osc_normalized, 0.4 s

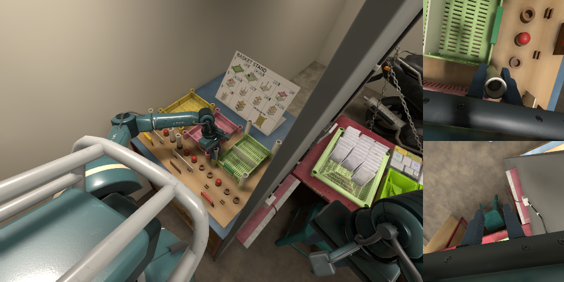R 359 -162 471, 0 0 -100, 0 100 0, 32. L 473 284 107, 6 -35 -93, -99 -15 0, 23. Base. Camera 140 -69 897, 37 44 -82, 81 -59 5

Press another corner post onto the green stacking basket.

[0.000, 0.000, 0.000, 0.000, 0.000, 0.000, 0.42, 0.003, -0.005, 0.013, 0.000, 0.000, 0.000, 0.20, 0.000, 0.000, 0.000]
